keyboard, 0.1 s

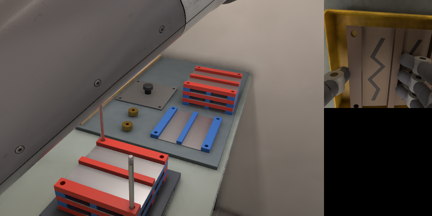R -168 397 71, -5 100 3, -93 -6 36, 80, tips 0 -59 176, 30 44 178, 0 44 178, -30 44 178. Base. Camera 462, 2 51 86, 100 -4 0

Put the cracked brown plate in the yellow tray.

> f9 x15
